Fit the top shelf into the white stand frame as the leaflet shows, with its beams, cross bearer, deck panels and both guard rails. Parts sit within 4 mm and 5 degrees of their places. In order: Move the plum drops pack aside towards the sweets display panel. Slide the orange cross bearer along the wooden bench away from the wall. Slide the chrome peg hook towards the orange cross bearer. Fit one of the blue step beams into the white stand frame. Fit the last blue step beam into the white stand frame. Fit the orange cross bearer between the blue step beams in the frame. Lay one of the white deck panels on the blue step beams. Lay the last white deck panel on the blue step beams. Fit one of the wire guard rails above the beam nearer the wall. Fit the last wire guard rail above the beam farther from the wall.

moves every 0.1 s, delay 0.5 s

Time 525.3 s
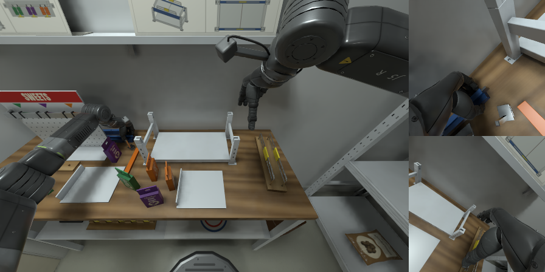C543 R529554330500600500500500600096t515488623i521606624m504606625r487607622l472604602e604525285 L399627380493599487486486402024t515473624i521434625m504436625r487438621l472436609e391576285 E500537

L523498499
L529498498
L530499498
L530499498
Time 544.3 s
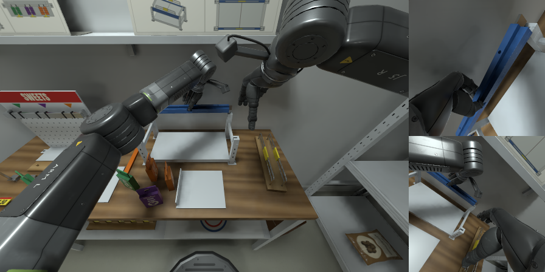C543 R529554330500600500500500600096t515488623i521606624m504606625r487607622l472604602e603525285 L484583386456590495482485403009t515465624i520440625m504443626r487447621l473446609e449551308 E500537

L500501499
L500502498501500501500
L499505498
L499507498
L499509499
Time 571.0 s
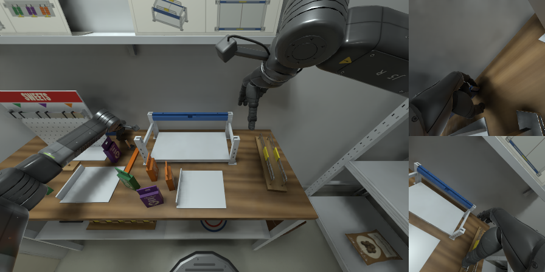C543 R529554330500600500500500600096t515488623i521606624m504606625r487607622l472604602e604525285 L387626383462593501510505401025t515472625i515408625m506456575r490460566l478461560e388578282 E500537

Lt500497500
L500498499
L500498499t499497500
Lt499497500
L500498499t500497500
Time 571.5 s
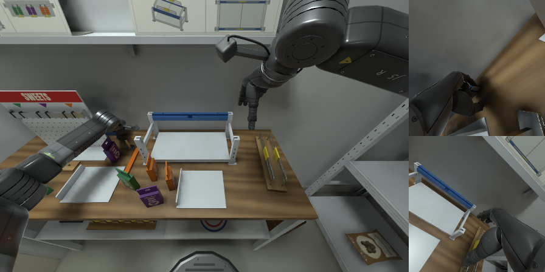C543 R529554330500600500500500600096t515488623i521606624m504606625r487607622l472604602e604525285 L387626383462593501510505401021t515468625i515408625m506456575r490460566l478461560e388577282 E500537

L500498499499501501500t500496500
hold
L500498499t500497500
Lt500496500e499496501
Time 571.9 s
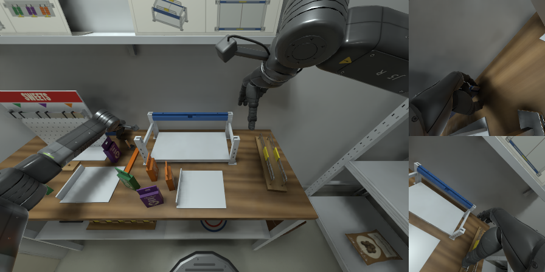C543 R529554330500600500500500600096t515488623i521606624m504606625r487607622l472604602e604525285 L386626383462593501510505401018t515464625i515408625m506456575r490460566l478461560e388577282 E500537

L500498498499501501500t500494498i500509501m500500499r500500499
L500498498t501487494i500517500m500500497r500500497l501500497
Lt502483492i501523499
L500499499m500500497r500500497
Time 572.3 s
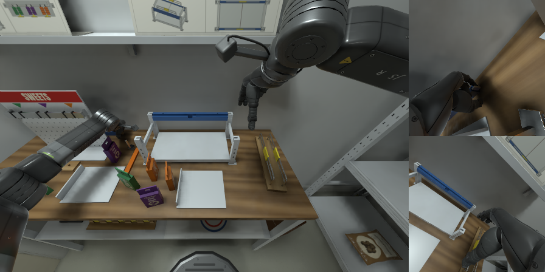C543 R529554330500600500500500600096t515488623i521606624m504606625r487607622l472604602e604525285 L386626383461592500510504401014t515460625i515408625m506456575r490460566l478461560e388577282 E500537

L500498499499501501500t501488497i501514497m500500497r500500497l501500498
L500498499t500490498i501511497m500500497r500500497l500500498
Lt500490498i501512497m500500497r500500497l500500498
L500499499499500500500t501489496m500500497r500500497l500500498
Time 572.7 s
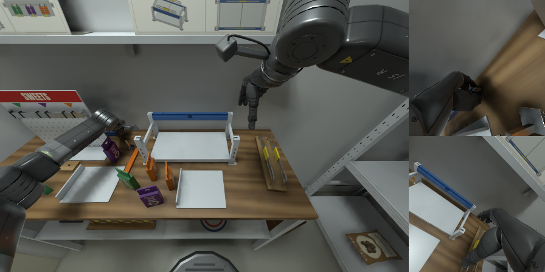C543 R529554330500600500500500600096t515488623i521606624m504606625r487607622l472604602e604525285 L386625383461592500509503400000t516450621i515420626m506456573r490460564l479461558e388576282 E500537

L500498499499501501500t502488495l500499498
L499498498t502487494i501513497m500500497r500499498l500499498
Ll500499498
L499499499499500500500m500500497r500499499
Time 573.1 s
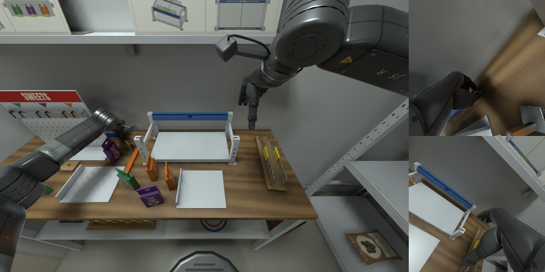C543 R529554330500600500500500600096t515488623i521606624m504606625r487607622l472604602e604525285 L385625383460592499508503400000t516444621i516428625m506456570r490460561l479460555e388576282 E500537

L500498499499501501500r499499499l500499499
Ll500499499
hold
L500499499499500500500m500500498r500498499
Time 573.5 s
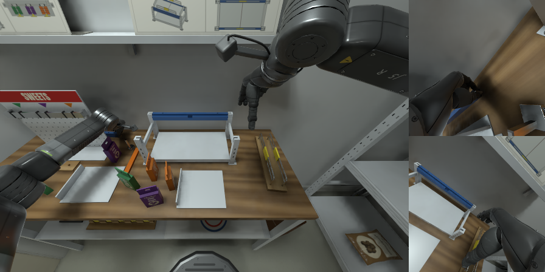C543 R529554330500600500500500600096t515488623i521606624m504606625r487607622l472604602e604525285 L385625382459591499507502400000t516444621i516429625m506454568r490460558l479460553e388575282 E500537

hold
Lt501487493
L500498499500500501500
hold
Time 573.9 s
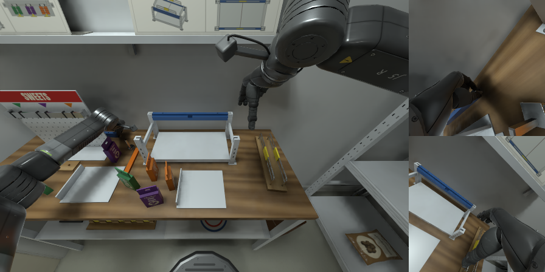C543 R529554330500600500500500600096t515488623i521606624m504606625r487607622l472604602e604525285 L385625382458591498506501400000t516444621i516429625m506454566r490459557l478458551e388575282 E500537

L500498499
hold
Lt502486493m501501498
hold
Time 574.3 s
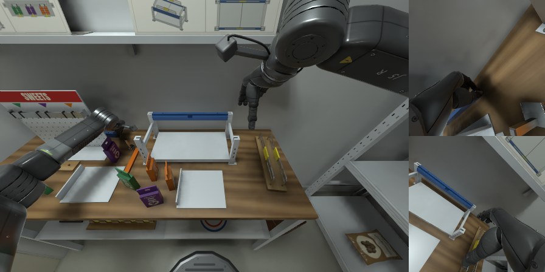C543 R529554330500600500500500600096t515488623i521606624m504606625r487607622l472604602e604525285 L385625382458591498505500400000t516443621i516429625m506453566r490457556l478458551e388575283 E500537

hold
L504498498500500498500
L508498496500500496500
L515498494499499494500
L520497493499499492500
L524497493499499490500
L523497494499499490500
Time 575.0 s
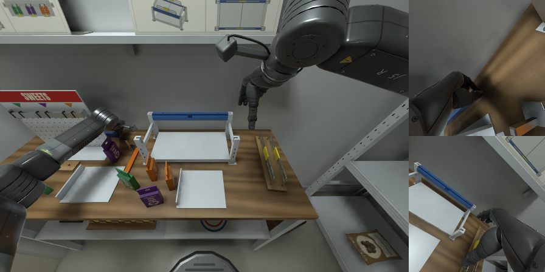C543 R529554330500600500500500600096t515488623i521606624m504606625r487607622l472604602e604525285 L385625382458591498505500400000t516443621i516429625m507454565r490457556l478458551e388575283 E500537

L523498495499500491500t502485492i501512498
L524498495499500491500
L524498496499500492500
L524498497499500492500
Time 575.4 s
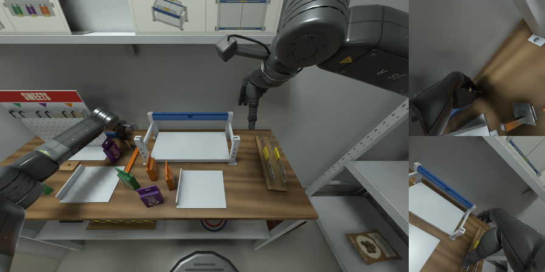C543 R529554330500600500500500600096t515488623i521606624m504606625r487607622l472604602e604525285 L390625381465594497506499400000t516443621i516428625m507454565r490457556l478458551e387576282 E500537

L524498497500500492500i502514497
L523498496500501491500
L523498495500501491500
L523499496500501490500e500501499
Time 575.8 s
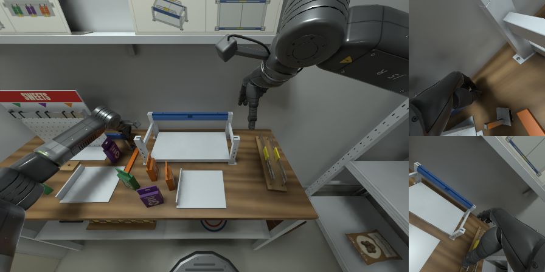C543 R529554330500600500500500600096t515488623i521606624m504606625r487607622l472604602e604525285 L399625379478597495506497400000t516443621i515428625m507454565r490457556l478458551e387576281 E500537

L523499495501502490500
L522499495501502489500
L522499495501502489500
L522499496501502489500
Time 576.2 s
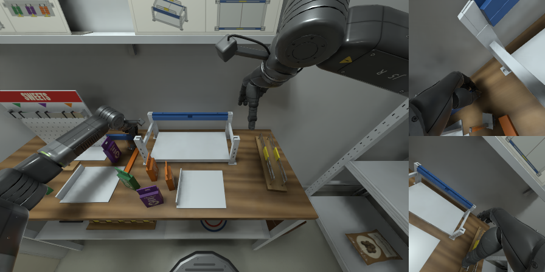C543 R529554330500600500500500600096t515488623i521606624m504606625r487607622l472604602e604525285 L409625378489599495505495400000t517442621i516428625m507454565r490457556l478458551e388578282 E500537

L518499496500502491500
L513499497500501494500
L507498498
hold
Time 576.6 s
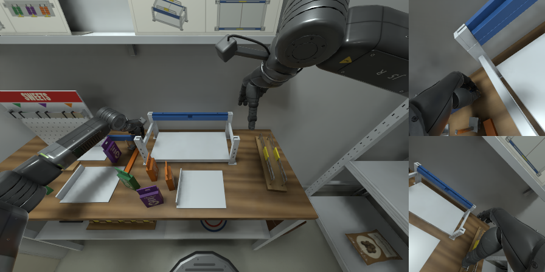C543 R529554330500600500500500600096t515488623i521606624m504606625r487607622l472604602e604525285 L417625376501600496503496400000t517442621i516428625m507454565r490457556l478458551e387579281 E500537

hold
L500499501
L501499504501500499500
L501499508502499499500
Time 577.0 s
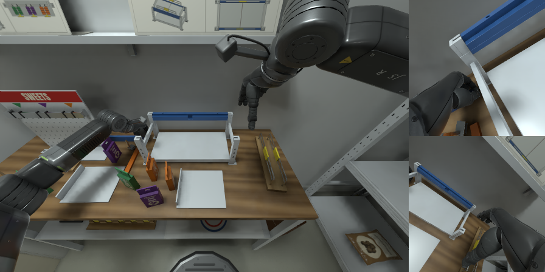C543 R529554330500600500500500600096t515488623i521606624m504606625r487607622l472604602e604525285 L426625375515599496500496400000t517442621i516428625m507454565r490457556l478458551e388581280 E500537

L500500510502498500500
L500500510502498500500t500485492m500501498
L501500508502498500500t499489494i501510498m500501499
L501499505t500496498i500504499
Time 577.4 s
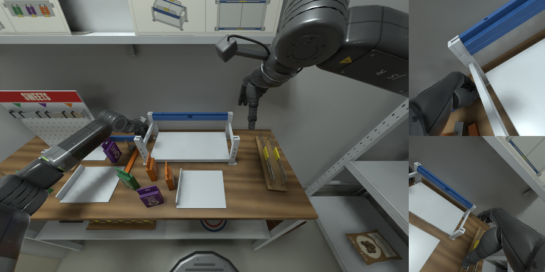C543 R529554330500600500500500600096t515488623i521606624m504606625r487607622l472604602e604525285 L427625375515599496500497400000t517442621i516428625m507454565r490457556l478458551e388581280 E500537

L500499503t500501500i500499500m500500501
L500499501501500500500t500501500i500499500m500499500
L500498500t500502500i501498500
L501497499t499502499i500498500
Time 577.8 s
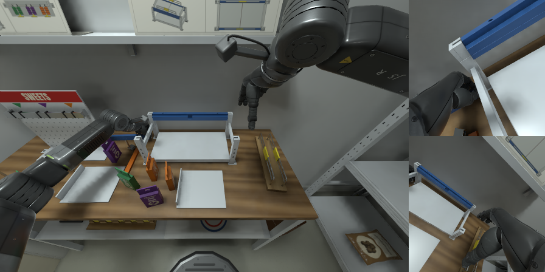C543 R529554330500600500500500600096t515488623i521606624m504606625r487607622l472604602e604525285 L427625379516599499501499400000t517442621i516428625m507454565r490457556l478458551e390582282 E500537

L500496499t499509499i500494500m500501501r500501501l500501501
L499492500t498523502i499489500m500502505r500502504
L497487500500500501500t499530503i500485500m500502507l501502505
L494482500500500504500t499535503i500483500m500502506r500501507l501501504
